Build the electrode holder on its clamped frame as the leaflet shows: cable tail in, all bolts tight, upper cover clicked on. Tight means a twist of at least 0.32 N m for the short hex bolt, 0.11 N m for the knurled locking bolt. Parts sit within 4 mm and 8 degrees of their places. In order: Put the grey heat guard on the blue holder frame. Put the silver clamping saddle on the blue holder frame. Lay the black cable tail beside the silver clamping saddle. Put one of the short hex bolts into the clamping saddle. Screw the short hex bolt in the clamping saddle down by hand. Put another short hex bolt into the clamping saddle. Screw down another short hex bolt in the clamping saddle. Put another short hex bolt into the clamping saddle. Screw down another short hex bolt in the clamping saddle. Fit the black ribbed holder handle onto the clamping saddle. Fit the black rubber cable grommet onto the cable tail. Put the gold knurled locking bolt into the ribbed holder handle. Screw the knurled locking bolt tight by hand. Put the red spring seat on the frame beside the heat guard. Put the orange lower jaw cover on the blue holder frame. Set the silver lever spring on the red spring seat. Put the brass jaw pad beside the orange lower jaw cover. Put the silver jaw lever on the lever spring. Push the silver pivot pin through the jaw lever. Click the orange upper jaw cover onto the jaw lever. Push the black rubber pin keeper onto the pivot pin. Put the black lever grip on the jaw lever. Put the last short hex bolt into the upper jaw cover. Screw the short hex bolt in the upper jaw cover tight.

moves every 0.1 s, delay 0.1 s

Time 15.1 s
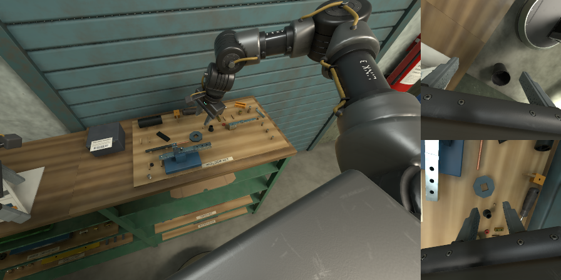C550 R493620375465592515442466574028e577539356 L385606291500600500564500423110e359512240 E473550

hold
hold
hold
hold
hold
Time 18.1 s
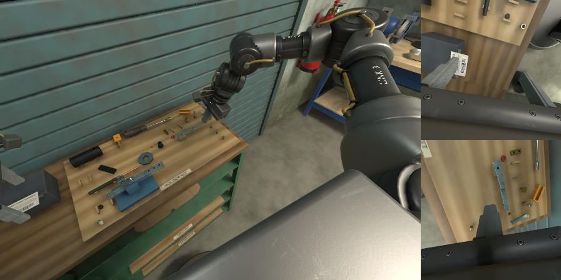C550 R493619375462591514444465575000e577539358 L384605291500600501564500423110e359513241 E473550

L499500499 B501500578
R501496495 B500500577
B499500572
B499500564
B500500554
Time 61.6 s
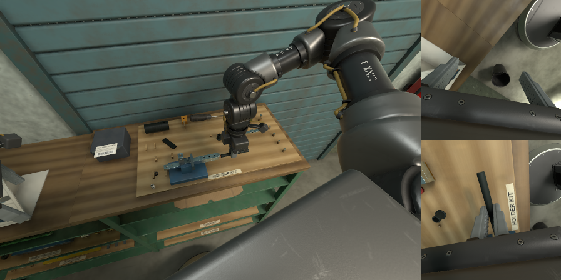C550 R521634344501600500524500403010e572536357 L385605291500600500564500423110e360512240 E473550

R496500499
R496500499
R497500499
hold
hold
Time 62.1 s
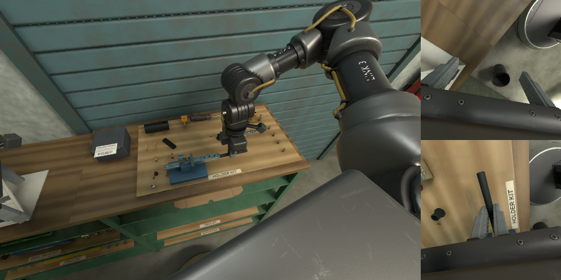C550 R520634344501600500524500403010e570536357 L385605291500600500564500423110e360512240 E473550

R500500500500500500510
R500500500500500500506
hold
hold
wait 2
R500489500
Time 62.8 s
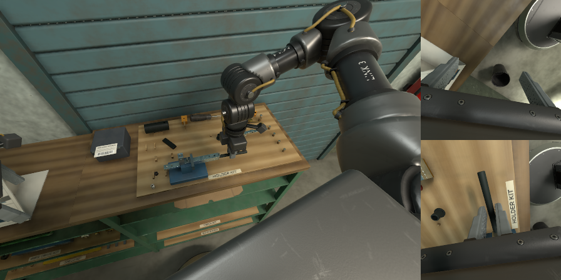C550 R520634344501600500524500403016e570536357 L385605291500600500564500423110e360512240 E473550

R502479502500502500500e505481495
R514478513500508500500
R528487525500515500500
R541496537500521501500
R548501544500524501500
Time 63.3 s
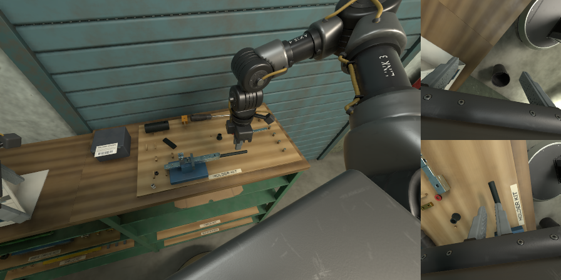C550 R527627351501600500510500401016e578531355 L385605291501600500564500423110e360512240 E473550

R550504547500526500500
R550504546500527500500e536508486
R549503546501527500500e529506487
R549503546501526500500
R547504544501525500500
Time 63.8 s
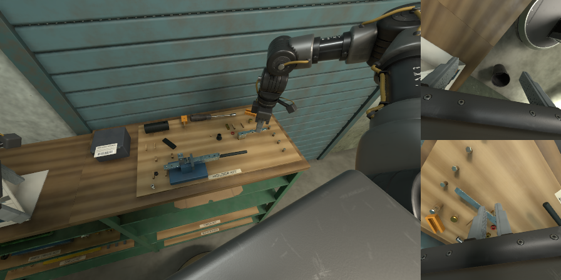C550 R554629376500600500461500408016e601536346 L385605291500600500564500423110e360512240 E473550

R544504541501523500500
R534503533501518500500
R523501523501513500500
R511500511
R503499504500502499500
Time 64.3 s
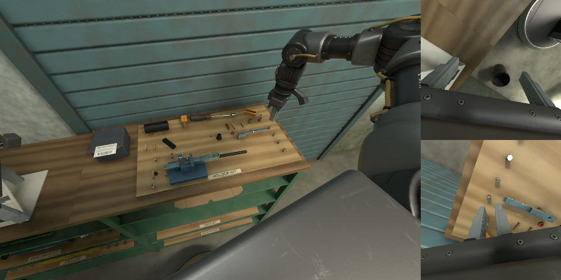C550 R569630390499600500437499422016e605539345 L385605291500600500564500423110e360512239 E473550

hold
hold
hold
R500511500501497500500
R499521499501495500500
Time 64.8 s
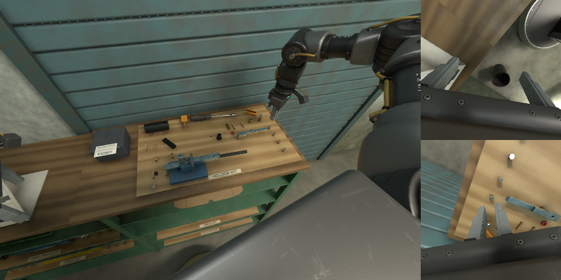C550 R569630390500600500437500422016e604539345 L385605291500600500564500423110e360512239 E473550

R500529499500495500500
R500528500500496500500
R500524500
R499515500
R500507500
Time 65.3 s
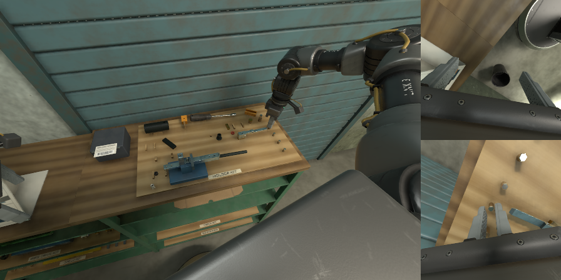C550 R569643390500600500443500418016e602545347 L385605291500600500564500423110e360512239 E473550

hold
hold
R500500500500500500484
hold
hold
hold
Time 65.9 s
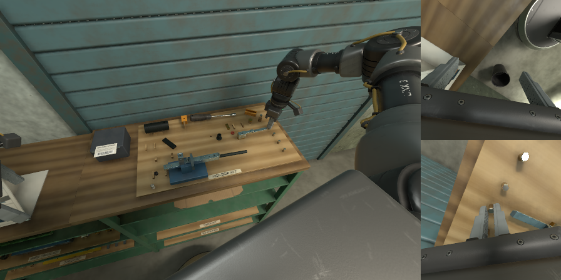C550 R569644390500600500443500418010e602546347 L385605291500600500564500423110e360512240 E473550

hold
hold
R500489500
R498479499500499500500
R487471491501491500500
R475474481500482499500
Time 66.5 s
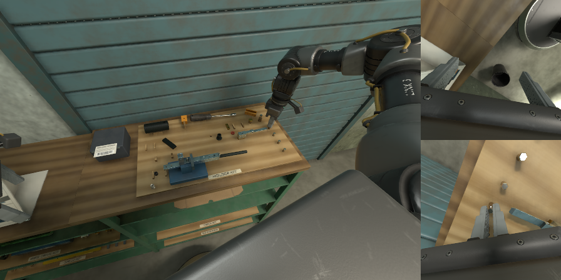C550 R568639390500600500444500417009e603543346 L385605291500600500564500423110e360512239 E473550

R461479472500472499500
R452484467499466500500
R448487463499462500500
R447488462499461500500
R448488462499461500500
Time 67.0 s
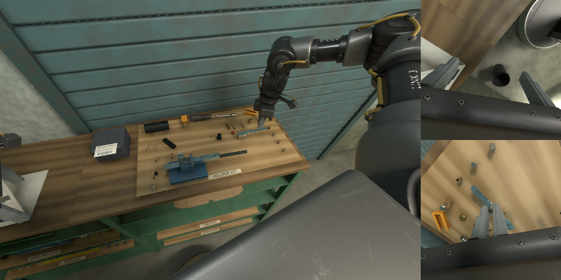C550 R547630375500600501493501400009e596536349 L385605291500600500564500423110e360512239 E473550

R447488462499461500500
R447488463499462500500
R447488463499462500500e454485511
R447487463499462500500e448481508
R447487463500462500500
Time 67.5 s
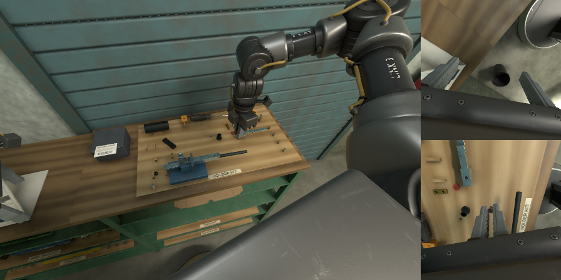C550 R521624357500600501556500417009e574529355 L385605291500600500564500423110e360512240 E473550

R449488463500462500500
R451489464499464500500
R458492470499469500500
R467496477499476500500
R481502487500486500500
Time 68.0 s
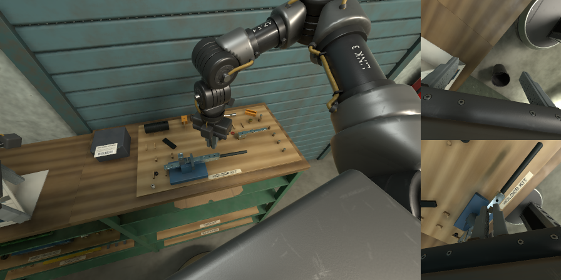C550 R499619341501600501592500460009e553524355 L385605291500600500564500423110e360512240 E473550

R493508494
R500514499
R501517501
R501513501
R500505500500500501500
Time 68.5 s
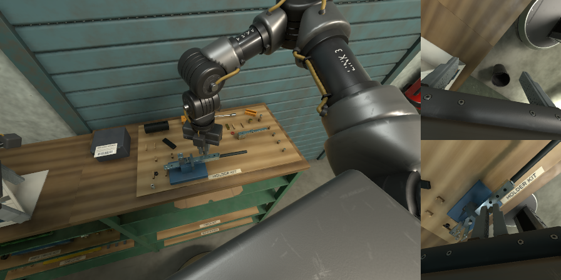C550 R494623338501600501596500472009e546528356 L385605291500600500564500423110e360512240 E473550

hold
hold
hold
R500504501499500500500
R500508501
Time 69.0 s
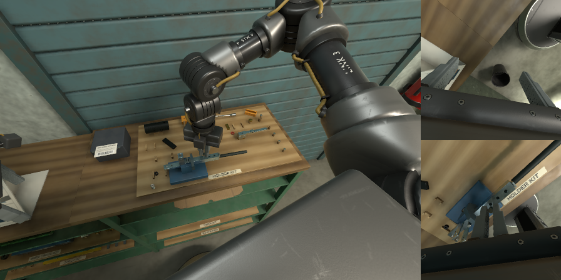C550 R494625338500600501596500472009e546529356 L385605291500600500564500423110e360512240 E473550

R501507501
hold
R500500500
hold
hold
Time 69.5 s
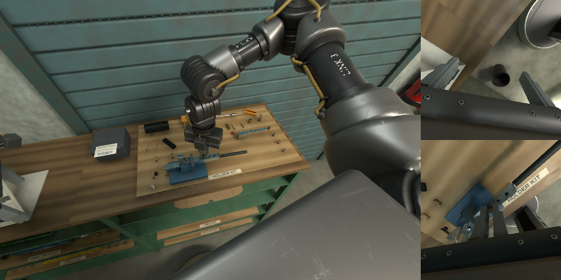C550 R495627338500600500596500472009e546531357 L385605291500600500564500423110e360512240 E473550

hold
R500501499499500500500
R500502499
R500503500
R500503500e497499499
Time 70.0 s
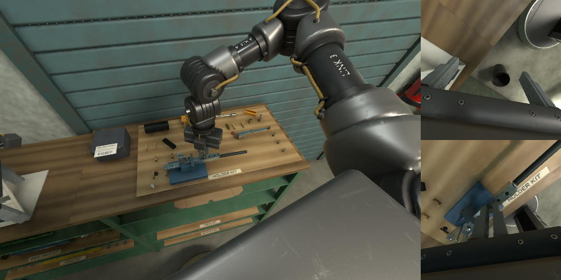C550 R494628338500600499596500472009e546531357 L385605291500600500564500423110e360512240 E473550

R500504500
hold
R500500500
hold
hold
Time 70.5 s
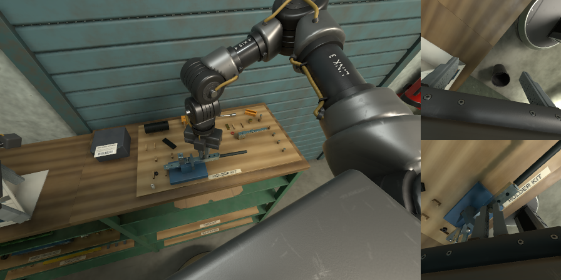C550 R494628338500600499596500472009e546531357 L385605291500600500564500423110e360512240 E473550

hold
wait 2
R500500500500524500500
R500500500500548500500
R500500500500561500500
R500500500500562500500e500502500
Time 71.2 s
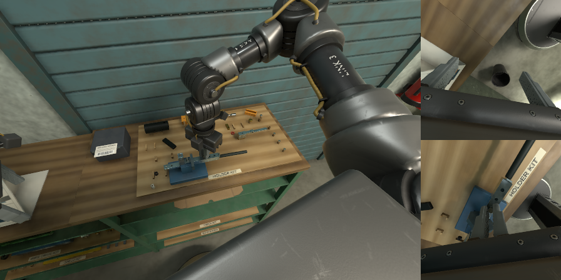C550 R494628338499600499569500428009e547533357 L385605291500600500564500423110e360512240 E473550

R500500500500562499500
R500500500500563499500
R500500500500563500500
R500500500501563500500
R500500500500562500500e499502500
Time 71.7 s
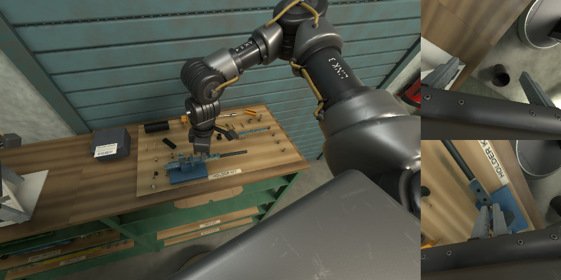C550 R495628338499600500479499402009e547534357 L385605291500600500564500423110e360512240 E473550

R500500500500562500500
R500500500500563500500e497492498
R500500500500563500500
R500500500500562499500e496496499
R500500500500563499500
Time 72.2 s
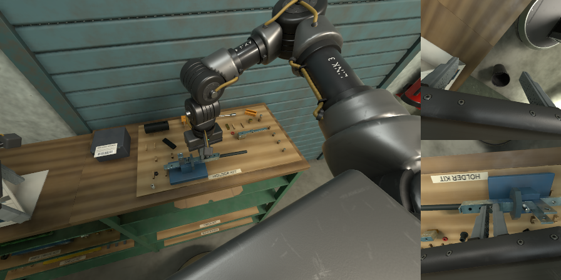C550 R494628338500600500402500482009e546534357 L385605291500600500564500423110e360512240 E473550

R500500500500562499500
R500500501501563500500e500504501
R500500501500562500500e498500499
R500500501500563500500e498492498
R500500501500562500500
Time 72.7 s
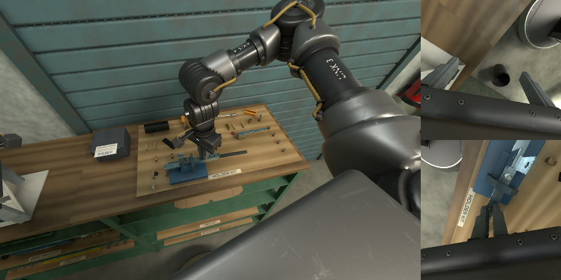C550 R494628338501600500429500571009e546535358 L385605291500600500564500423110e360512240 E473550

R500500500501563499500e499497500
R500500500500563499500
R501500500500562500500
R501500500500563500500e503504501
R501500500500559500500
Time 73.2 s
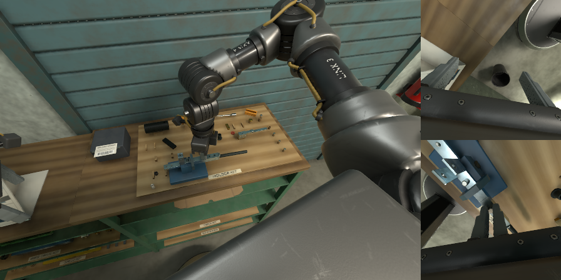C550 R494628338501600500528500596009e546534357 L385605291500600500564500423110e360512239 E473550

R501500500500539500500
R500500500500516500500
hold
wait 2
R500500500500500500510
R501500500500500500509
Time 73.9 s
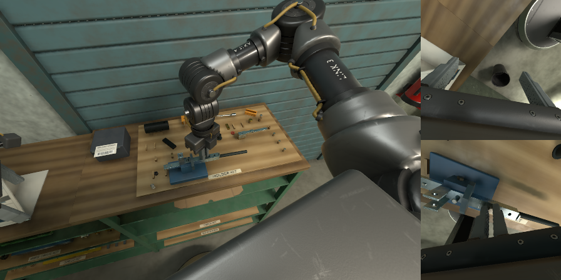C550 R494628338501600499568500574009e546535358 L385605291500600500564500423110e360512240 E473550

hold
R500500500
R500500500500487500500
R500500500500464500500
R500500500500445500500e498493499
